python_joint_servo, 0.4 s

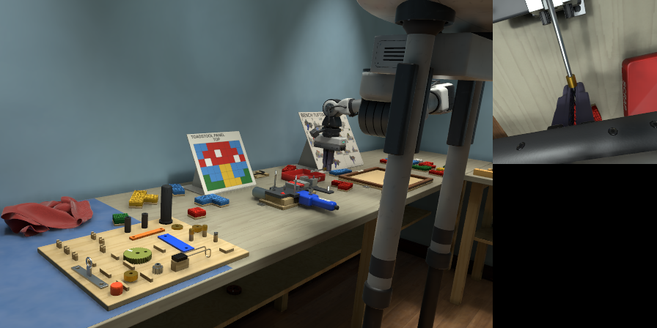R joints 91 98 -99 103 -84 79 -84, 621 -330 93, 0 0 -100, 100 7 0, 5. Torso joints 615. Base. Camera -254 925 397, 71 -68 -20, -68 -73 7
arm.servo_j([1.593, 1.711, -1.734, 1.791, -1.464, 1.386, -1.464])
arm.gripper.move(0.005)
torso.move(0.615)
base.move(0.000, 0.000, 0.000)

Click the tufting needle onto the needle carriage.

arm.servo_j([1.584, 1.670, -1.781, 1.727, -1.506, 1.352, -1.515])
arm.gripper.move(0.000)
